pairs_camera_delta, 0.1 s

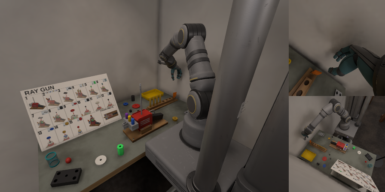R 229 -130 977, 8 87 48, 84 -32 44, 32, tips 13 17 104, 20 62 105, 5 62 105. Base. Camera 507, -3 -89 -45

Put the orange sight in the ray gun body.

position x=+1 y=+27 z=+14 grip=+1 thumb thumb_x=+0 thumb_y=+0 thumb_z=+0 index index_x=+0 index_y=+0 index_z=+1 middle middle_x=+0 middle_y=+0 middle_z=+0 | base forward=+0 left=+0 turn_left=+0.0
